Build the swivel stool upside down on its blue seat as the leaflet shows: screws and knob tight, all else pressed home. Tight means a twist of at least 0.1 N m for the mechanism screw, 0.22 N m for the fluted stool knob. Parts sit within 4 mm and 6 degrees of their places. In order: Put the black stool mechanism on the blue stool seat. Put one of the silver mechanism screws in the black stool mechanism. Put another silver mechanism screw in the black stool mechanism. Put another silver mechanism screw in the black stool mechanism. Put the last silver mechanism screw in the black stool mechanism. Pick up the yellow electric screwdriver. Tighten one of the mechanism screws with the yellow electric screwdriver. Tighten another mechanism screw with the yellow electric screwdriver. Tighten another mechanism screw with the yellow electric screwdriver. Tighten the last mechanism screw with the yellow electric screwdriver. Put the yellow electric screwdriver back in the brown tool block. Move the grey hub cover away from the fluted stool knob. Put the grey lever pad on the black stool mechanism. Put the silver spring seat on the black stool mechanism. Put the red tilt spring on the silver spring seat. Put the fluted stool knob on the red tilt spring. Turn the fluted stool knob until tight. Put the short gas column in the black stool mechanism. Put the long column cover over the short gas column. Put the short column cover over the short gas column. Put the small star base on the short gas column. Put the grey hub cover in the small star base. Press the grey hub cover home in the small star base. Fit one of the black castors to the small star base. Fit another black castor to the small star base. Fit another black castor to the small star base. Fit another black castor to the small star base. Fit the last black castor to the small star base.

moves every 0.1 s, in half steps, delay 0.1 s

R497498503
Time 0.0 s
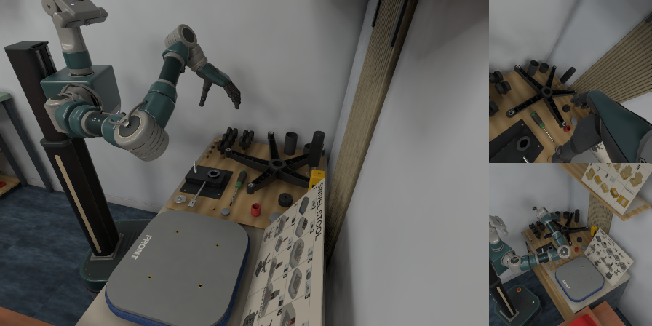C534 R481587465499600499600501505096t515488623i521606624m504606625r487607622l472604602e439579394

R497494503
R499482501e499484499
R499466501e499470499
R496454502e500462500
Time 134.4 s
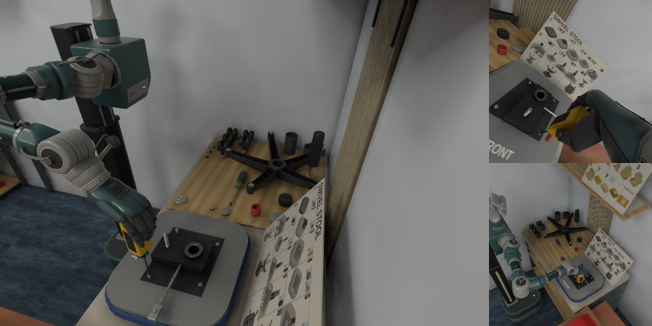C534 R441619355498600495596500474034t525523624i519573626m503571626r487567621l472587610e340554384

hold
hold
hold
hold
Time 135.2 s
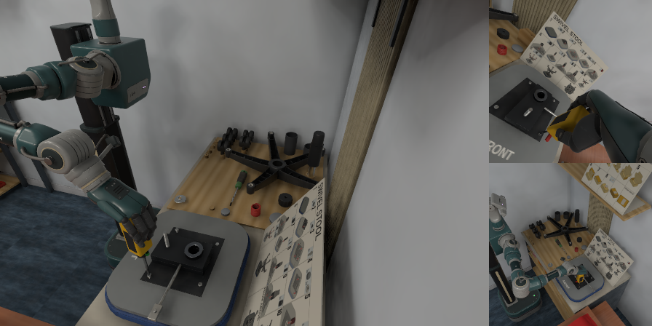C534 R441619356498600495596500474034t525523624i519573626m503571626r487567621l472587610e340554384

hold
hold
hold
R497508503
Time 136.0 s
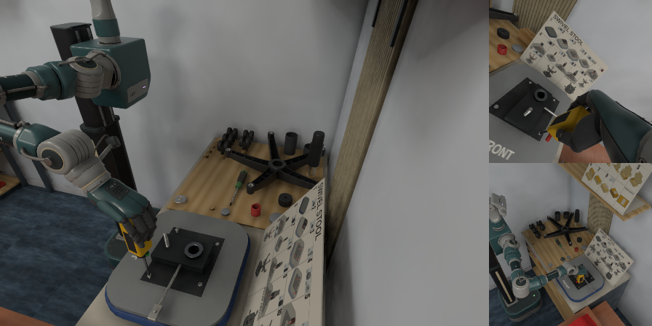C534 R441619355498600495596500474034t524523624i519573626m503571626r487568621l472587610e340554384

R499508501
hold
hold
R499508504
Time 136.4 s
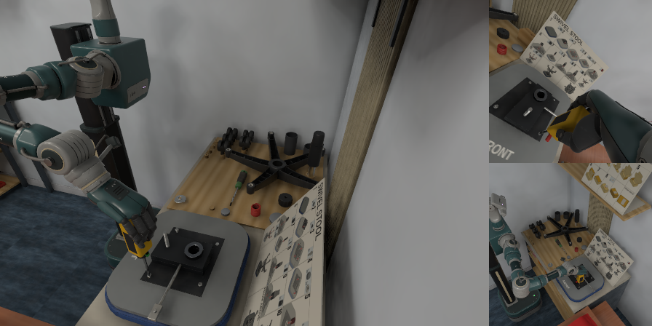C534 R441619355498600495596500474034t524523624i519573626m503571626r487568621l472587610e340554384

hold
hold
hold
R497508503
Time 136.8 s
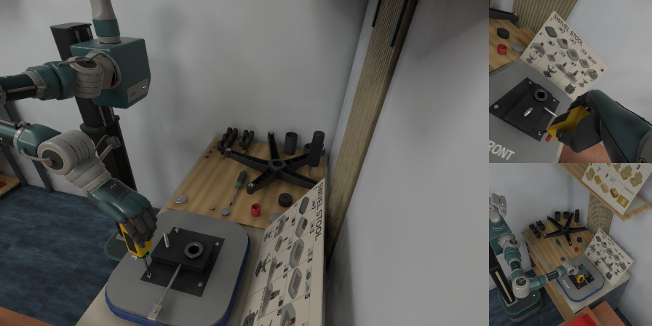C534 R441620355498600495596500474034t524523624i519573626m503571626r487568621l472587610e340554384

hold
hold
R499508501
hold
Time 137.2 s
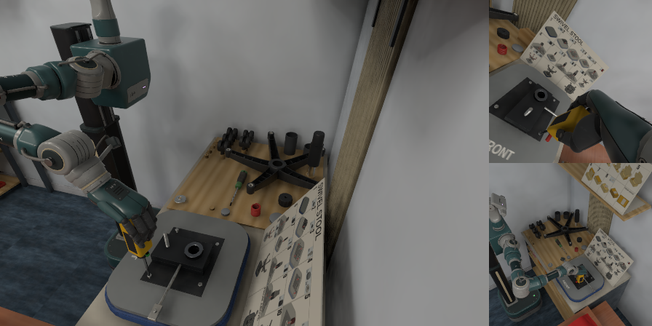C534 R441620355498600495596500474034t524523624i519573626m503571626r487568621l472587610e340554384

hold
R499510504
R499508504
hold
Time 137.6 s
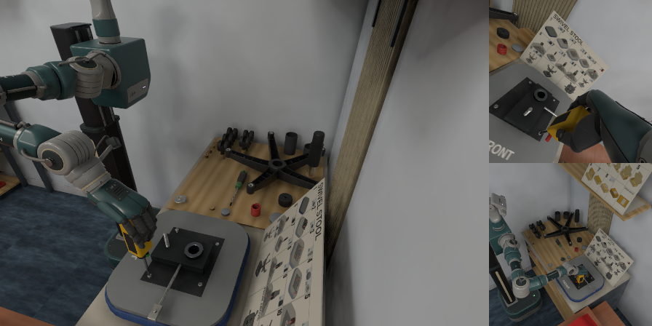C534 R441620355498600495596500474034t524523624i519573626m503571626r487568621l472587610e340554384

hold
hold
R497508503
hold
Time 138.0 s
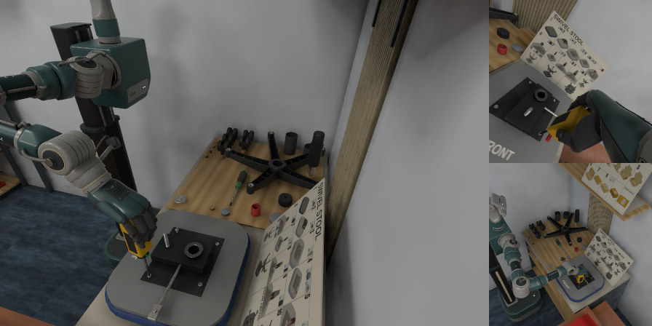C534 R441620355498600495596500474034t524523624i519573626m503571626r487568621l472587610e340554384

hold
R499508501
hold
hold
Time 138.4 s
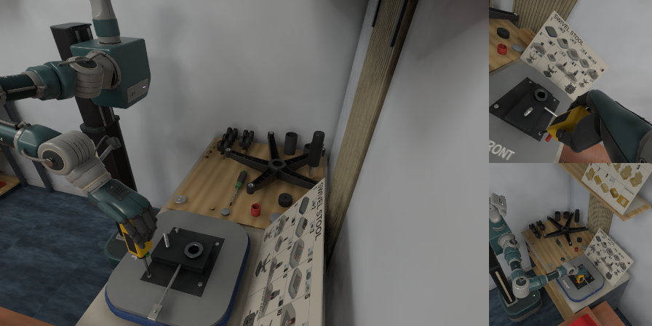C534 R441620355498600495596500474034t524523624i519573626m503571626r487568621l472587610e340554384

R497510503
hold
R497508503
hold
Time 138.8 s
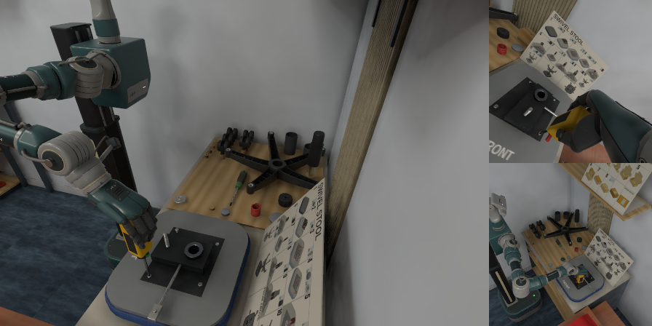C534 R441620355498600495596500474034t524523624i519573626m503571626r487568621l472587610e340554384

hold
R499508501t502538486i500480495
Rt507540485i500483495r502491497
Rt513542485i499486496r501491497
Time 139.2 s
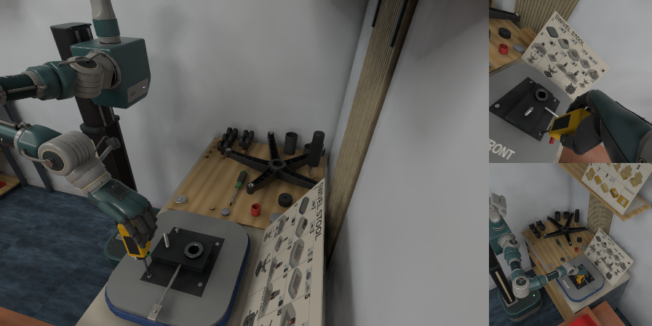C534 R441620356498600494597500475036t511519624i521568625m504572626r487572622l472587610e340554384

R500502500t517543484r501491497
R500496500t519543484r500491497
R500492500500496500500t521543483r501492497
R500488500500486500500
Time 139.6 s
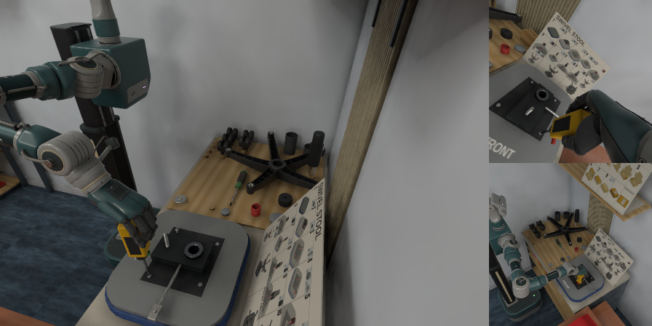C534 R441620356498600495597501476036t509518624i521567625m505572626r488574621l472587610e340554384

R499486501500480500500
R500488503499480499500t518543483i498485496r500493498
R499486504499480499500
R499486504499480499500i498482495
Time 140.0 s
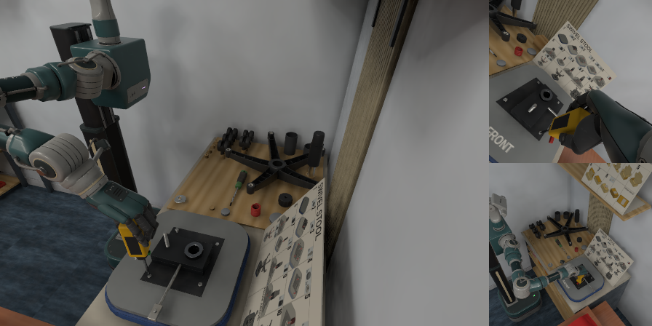C534 R441620355499600495600501492036t517520624i521570625m505572626r488572620l472587610e340555384

R499486504499480499500
R499486504500480500500
R499484504500480500500t510539484i500479494r500494499
R497484506499482499500
